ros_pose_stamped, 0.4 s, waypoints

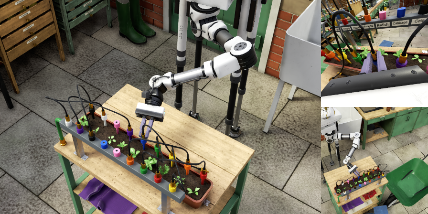R 843 -9 979, 92 15 -35, 17 -99 0, 14. Base. Camera 1743 504 2199, -63 -30 -72, -43 90 -1
pose: {position: {x: 0.8432, y: -0.0086, z: 0.9786}, orientation: {x: -0.819, y: -0.069, z: -0.568, w: 0.046}}
gripper: {position: 0.0144}
base: {forward: 0.0000, left: 0.0000, turn_left: 0.000}

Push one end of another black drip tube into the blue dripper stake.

pose: {position: {x: 0.8422, y: -0.0086, z: 0.9804}, orientation: {x: -0.816, y: -0.070, z: -0.572, w: 0.045}}
gripper: {position: 0.0254}
